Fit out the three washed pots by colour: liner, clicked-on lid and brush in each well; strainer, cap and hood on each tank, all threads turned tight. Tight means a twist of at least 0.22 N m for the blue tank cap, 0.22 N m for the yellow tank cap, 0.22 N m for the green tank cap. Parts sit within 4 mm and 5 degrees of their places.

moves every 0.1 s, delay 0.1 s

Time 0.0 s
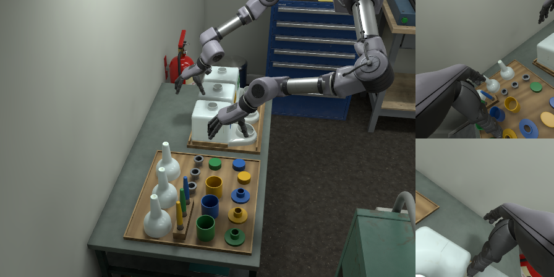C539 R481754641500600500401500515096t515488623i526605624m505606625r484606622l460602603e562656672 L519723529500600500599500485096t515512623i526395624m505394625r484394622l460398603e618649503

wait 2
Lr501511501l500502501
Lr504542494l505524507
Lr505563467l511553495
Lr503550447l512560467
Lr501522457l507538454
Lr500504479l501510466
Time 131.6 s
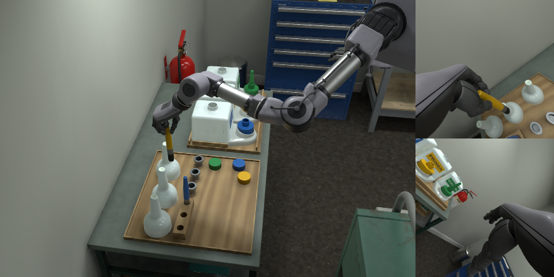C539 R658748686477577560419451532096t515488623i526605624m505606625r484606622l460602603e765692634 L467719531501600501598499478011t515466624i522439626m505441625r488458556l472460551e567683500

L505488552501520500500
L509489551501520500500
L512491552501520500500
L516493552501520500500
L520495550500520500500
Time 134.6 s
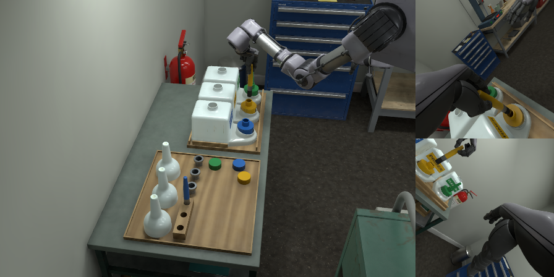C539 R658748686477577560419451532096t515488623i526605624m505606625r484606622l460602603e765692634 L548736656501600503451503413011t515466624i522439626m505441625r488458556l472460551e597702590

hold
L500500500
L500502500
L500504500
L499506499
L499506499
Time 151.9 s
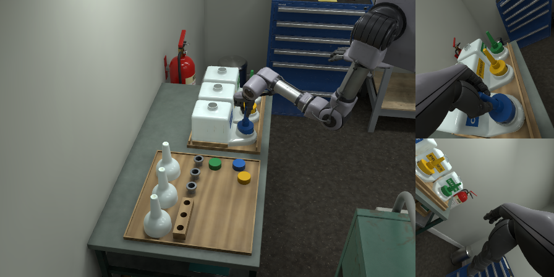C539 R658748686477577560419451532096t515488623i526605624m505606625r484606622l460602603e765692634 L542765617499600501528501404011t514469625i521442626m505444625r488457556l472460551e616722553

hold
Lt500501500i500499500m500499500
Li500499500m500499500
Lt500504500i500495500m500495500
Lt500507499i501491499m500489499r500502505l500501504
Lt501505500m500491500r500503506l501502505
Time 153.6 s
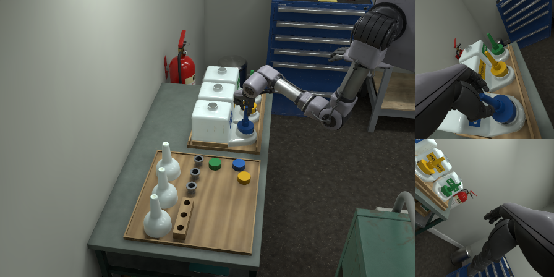C539 R658748686477577560419451532096t515488623i526605624m505606625r484606622l460602603e765692634 L542761617499600501528502404034t515478625i523429625m505429625r489460566l473463559e616722553

L490465487499496500500t500509500i501492500m500492500
L482473475500492500500m500495500
L475488464500486499500
L472500460500482499500
L471510460500481499500
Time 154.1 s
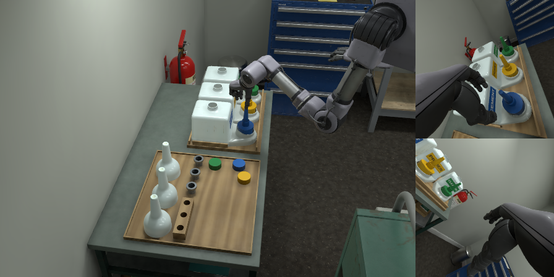C539 R658748686477577560419451532096t515488623i526605624m505606625r484606622l460602603e765692634 L535747608499600501539501408057t515489625i524418625m505417625r489460566l473463559e609722545

L471515460500481500500
L472519461500481500500
L473521462500480501500
L473522462500480501500
L473522463500480500500
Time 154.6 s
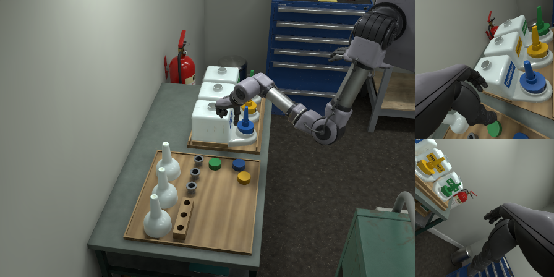C539 R658748686477577560419451532096t515488623i526605624m505606625r484606622l460602603e765692634 L521754588500600501568501426057t515489625i524418625m505417625r489460566l473463559e603719526

L473523462499480500500
L473523463499480501500
L473524463500480501500
L473524462500480500500
L473523462499480500500
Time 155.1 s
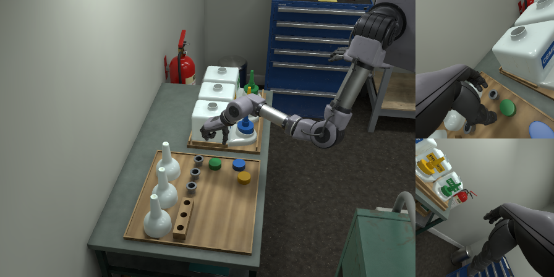C539 R658748686477577560419451532096t515488623i526605624m505606625r484606622l460602603e765692634 L507766569500600501589500454057t515489625i524418625m505417625r489460566l473463559e600715517

L473523463499480500500
L473524464499480501500
L473524463499481501500
L473524463500483501500
L474522465500485500500
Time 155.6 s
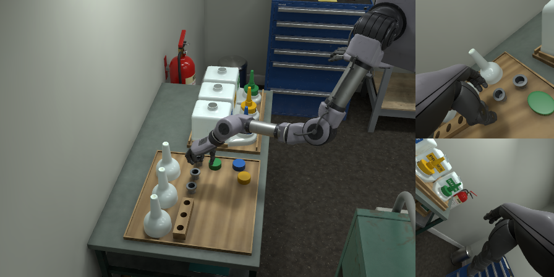C539 R658748686477577560419451532096t515488623i526605624m505606625r484606622l460602603e765692634 L493778549500600500599500487057t515489625i524418625m505417625r489460566l473463559e593713519

L479518471499490500500
L485513480
L493507491
hold
hold
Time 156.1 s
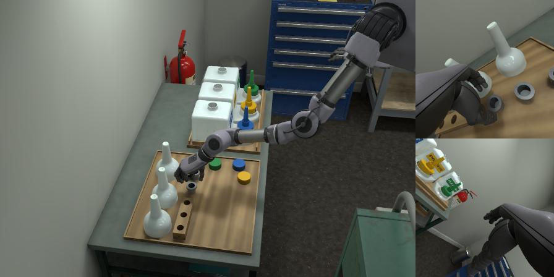C539 R658748686477577560419451532096t515488623i526605624m505606625r484606622l460602603e765692634 L484786536500600500600500502057t515489625i524418625m505417625r489460566l473463559e584710524

hold
L500501500500499500500
hold
L500503500500500500500t500498500i500501501m500501500
L500508500t500493499i500503500m500503499r500500499
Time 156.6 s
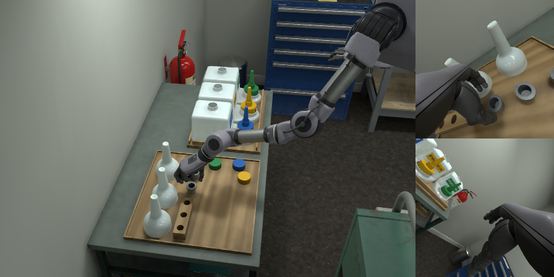C539 R658748686477577560419451532096t515488623i526605624m505606625r484606622l460602603e765692634 L484786536500600500600500503057t515489625i524418625m505417625r489460566l473463559e584710524

L500514501t500498500i500502500m500501500r500500501
L500518501t500497500m500502500r500500501
L500518500t500502500
L500515500m500501500
L500510500
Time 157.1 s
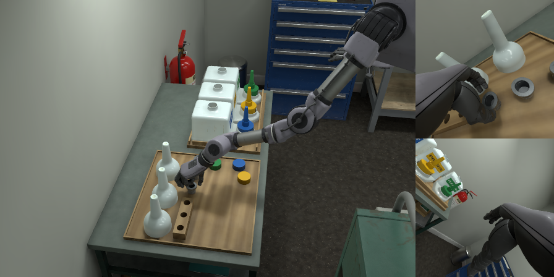C539 R658748686477577560419451532096t515488623i526605624m505606625r484606622l460602603e765692634 L484793536500600500600500502051t515485624i524420625m505420625r489460567l473463559e581709530

hold
hold
hold
Lt500496500i500503500m500503500
Lt500495500i500505500m500505500
Lt500495500m500505500
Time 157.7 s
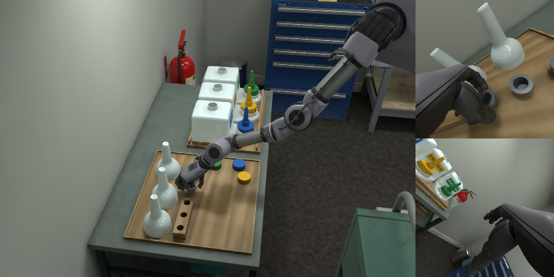C539 R658748686477577560419451532096t515488623i526605624m505606625r484606622l460602603e765692634 L484796536500600500600500502049t515485624i523421625m505421625r489460567l473463559e580709532

Lt500496500i500505500m500505500
Lt500496500i500505500m500505500
Lt500496500i500505500m500505500
Lt500501500i500499500m500505500
Lt500497500i500501500m500501500r500500499
Lt501492499i500503499m500502499r500500498l500500499
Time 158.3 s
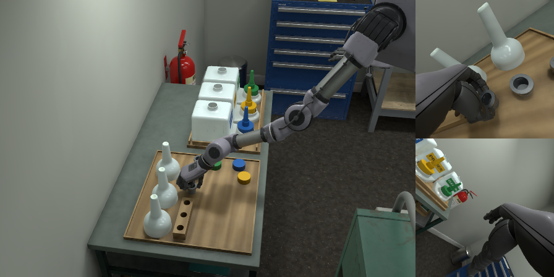C539 R658748686477577560419451532096t515488623i526605624m505606625r484606622l460602603e765692634 L484795536500600500600500502038t515481625i523427625m505429626r489460567l473463559e580709532

Lt501490499r500500497l500500497
L500495501t501493499r500500497
L501484502t500493499i500504500m500503499r500500497
L506472508r500500497l500500498
L515463519t500491498i500506499m500505498r500500497l500500498
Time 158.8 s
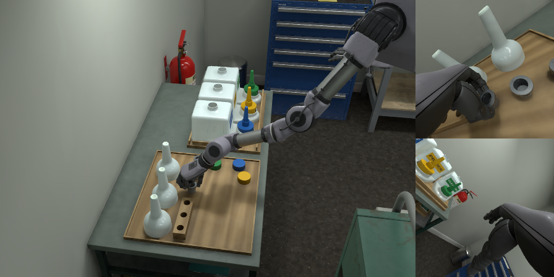C539 R658748686477577560419451532096t515488623i526605624m505606625r484606622l460602603e765692634 L484793537500600500600500502037t515480625i523427625m505428625r489460563l473463556e582709530

L523462532t501490498r500500497l500500498
L528467539t501489498i499507499m500506499r500499497l500499498
L530473543t501488498r500499497l500499498
L531479544l500499498
L526484540r500499498
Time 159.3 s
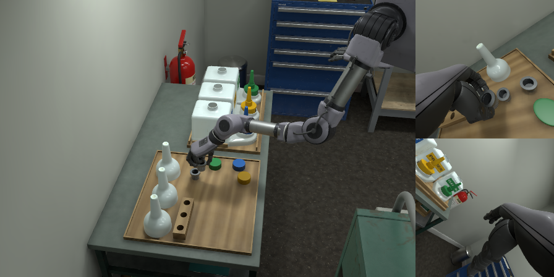C539 R658748686477577560419451532096t515488623i526605624m505606625r484606622l460602603e765692634 L495776552500600500600500502036t514480624i523428625m505429625r488459558l473462553e595715522

L520489531
L512493519t502488498m500505498r500499499l500499499
hold
L501499502
hold
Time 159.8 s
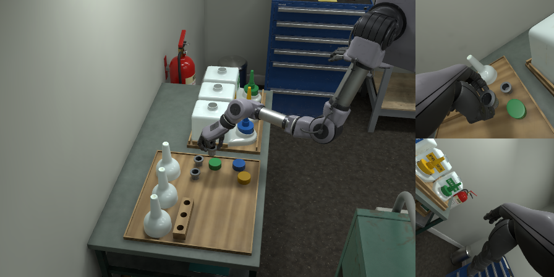C539 R658748686477577560419451532096t515488623i526605624m505606625r484606622l460602603e765692634 L504771565500600500600500502036t515480624i523428626m505429625r488458556l472461551e602719528

hold
hold
hold
L500501501
hold
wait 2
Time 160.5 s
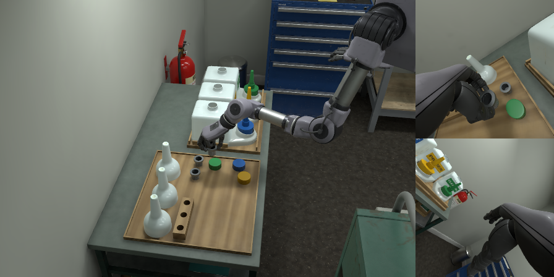C539 R658748686477577560419451532096t515488623i526605624m505606625r484606622l460602603e765692634 L504771565500600500600500502036t515480624i523428626m505429625r488458556l472460551e602719529

hold
R500496500e500496500 L500496500e500496500
R500488500e500488500 L500488500e500488500
R500480500e500480501 L500480500e500480499
R500474500e501476503 L500474500e500477499
R500473500e502475504 L500473500e500477498
R500475500e501476503 L500475500e500478499
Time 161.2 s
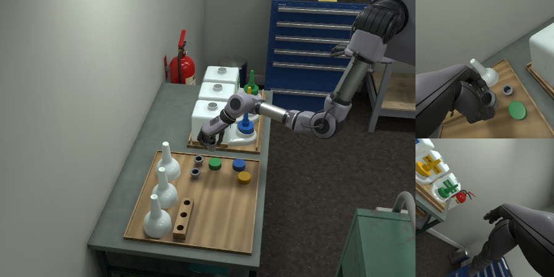C539 R658741686477577560419451532096t515488623i526605624m505606625r484606622l460602603e765685635 L504763565500600500600500502036t515480624i523428626m505429625r488458556l472460551e602712528

R500477500e500478501 L500477500e500478499
R500479500e500479499 L500479500e500479500
R500480500e499479499 L500480500e500479500
R500481500e499480498 L500481500e500479500
R500484500e498482495 L500484500e501479501
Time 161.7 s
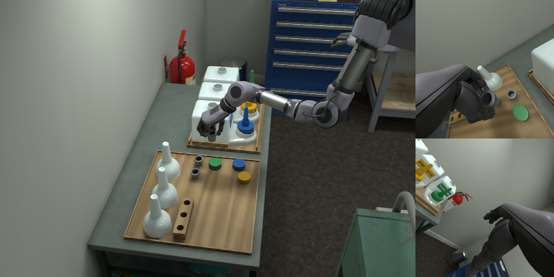C539 R658729686477577560419451532096t515488623i526605624m505606625r484606622l460602603e765674636 L504751565500600500600500502036t515480624i523428626m505429625r488458556l472460551e602701528

R500491500e498489494 L500491500e501485502
hold
hold
hold
hold
